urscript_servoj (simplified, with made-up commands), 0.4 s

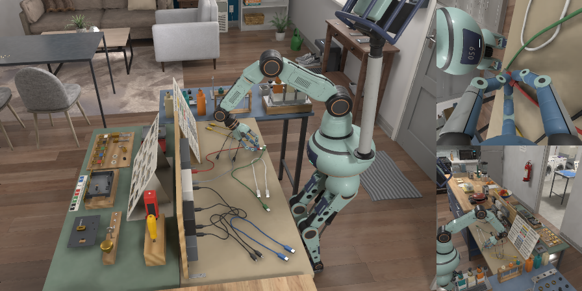R joints 10 48 91 10 81 6, 357 -31 893, -67 28 -68, 63 -27 -73, 6, tips 0 -6 144, 13 5 146, -12 5 146. Torso joints 293. Base. Camera 707 1479 1965, -8 -82 -57, -99 11 -2
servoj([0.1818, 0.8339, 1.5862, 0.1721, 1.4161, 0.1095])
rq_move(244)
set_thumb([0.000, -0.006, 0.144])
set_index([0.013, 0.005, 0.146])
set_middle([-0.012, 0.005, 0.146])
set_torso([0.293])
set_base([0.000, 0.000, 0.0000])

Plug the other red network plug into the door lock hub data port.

servoj([0.1291, 0.7157, 1.6488, 0.2234, 1.3696, 0.1672])
rq_move(255)
set_thumb([0.000, 0.001, 0.141])
set_index([-0.003, 0.000, 0.137])
set_middle([0.004, -0.001, 0.137])
